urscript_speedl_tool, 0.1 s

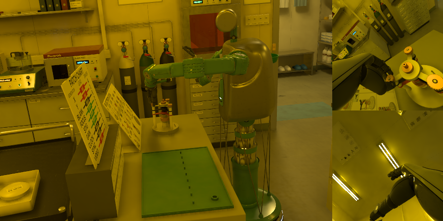R 73 354 2186, -93 -36 10, 36 -93 -4, 96, tips 15 -12 123, 21 106 124, 4 106 125. L -114 534 1771, 0 100 0, 28 0 -96, 14, tips 15 -33 123, 24 -62 125, 5 -62 124. Base. Camera 702, -2 31 95, 100 8 0

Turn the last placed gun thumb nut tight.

speedl(in_tool([0.000, 0.000, 0.000, 0.00, 0.00, 0.00]), a=5) # right
rq_move(0) # right
set_thumb([0.000, 0.000, 0.000]) # right
set_index([0.000, 0.000, 0.000]) # right
set_middle([0.000, 0.000, 0.000]) # right
speedl(in_tool([0.000, 0.003, 0.009, 0.00, -0.01, 0.48]), a=5) # left
rq_move(254) # left
set_thumb([0.000, 0.000, 0.000]) # left
set_index([0.000, 0.000, 0.000]) # left
set_middle([0.000, 0.000, 0.000]) # left
set_base([0.000, 0.000, 0.00])
